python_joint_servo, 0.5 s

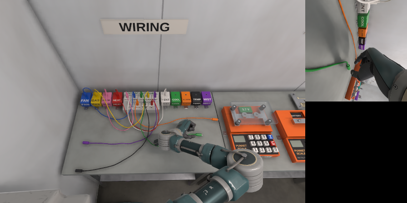R joints 81 63 -119 113 14 -90 62, 477 -403 44, -9 -78 -62, 99 -11 0, 11, tips 15 28 124, 16 66 125, 6 43 74, -10 40 66, -21 39 59. Torso joints 687. Base. Camera 114 -176 910, 54 -2 -84, -2 -100 1
arm.servo_j([1.408, 1.106, -2.070, 1.979, 0.241, -1.566, 1.076])
arm.gripper.move(0.011)
arm.move_thumb(0.015, 0.028, 0.124)
arm.move_index(0.016, 0.066, 0.125)
arm.move_middle(0.006, 0.043, 0.074)
arm.move_ring(-0.010, 0.040, 0.066)
arm.move_little(-0.021, 0.039, 0.059)
torso.move(0.687)
base.move(0.000, 0.000, 0.000)

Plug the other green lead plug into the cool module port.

arm.servo_j([1.363, 1.130, -2.080, 1.888, 0.192, -1.450, 1.086])
arm.gripper.move(0.012)
arm.move_thumb(0.015, 0.027, 0.124)
arm.move_index(0.015, 0.067, 0.125)
arm.move_ring(-0.010, 0.041, 0.066)
arm.move_little(-0.021, 0.039, 0.058)
